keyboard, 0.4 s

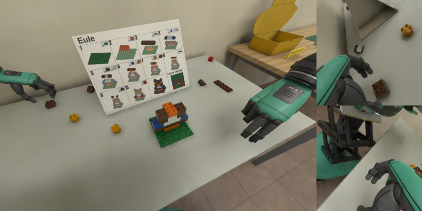R 263 293 165, 0 100 1, -85 1 -53, 55, tips 15 12 124, 24 81 125, 6 82 125, -10 40 66, -21 39 60. L -524 330 367, 1 100 0, -89 1 -45, 57, tips 14 -10 124, 24 -83 125, 6 -83 125, -10 -40 66, -21 -40 59. Base. Head 8 30. Camera 383, -3 74 67, 100 4 0

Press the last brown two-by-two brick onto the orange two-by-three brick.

L> d4 f22 x11 thumb 1 -5 0 index 0 6 0 middle 0 7 0
